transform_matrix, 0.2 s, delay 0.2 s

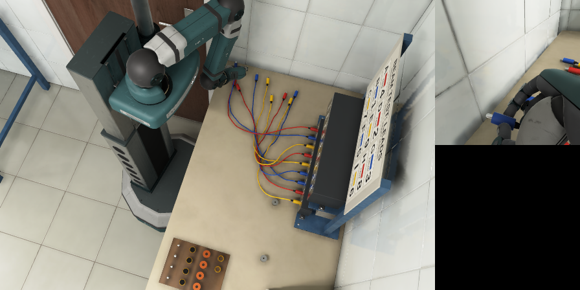R 170 416 873, -34 62 -71, 90 43 -7, 2, tips 18 34 106, 19 57 108, 7 44 64. Base. Camera 575 -499 2420, -18 33 -93, 88 47 -1
matrix: -0.261 0.902 -0.343 0.170 0.662 0.426 0.617 0.416 0.703 -0.066 -0.708 0.873; gripper: 0.002; thumb: 0.018 0.034 0.106; index: 0.019 0.057 0.108; middle: 0.007 0.044 0.064
base: 0.000 0.000 0.000

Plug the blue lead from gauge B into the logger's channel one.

matrix: 0.120 0.957 -0.264 0.247 0.712 0.102 0.695 0.389 0.692 -0.271 -0.669 0.928; gripper: 0.000; thumb: 0.020 0.047 0.099; index: 0.021 0.043 0.099; middle: 0.007 0.045 0.063
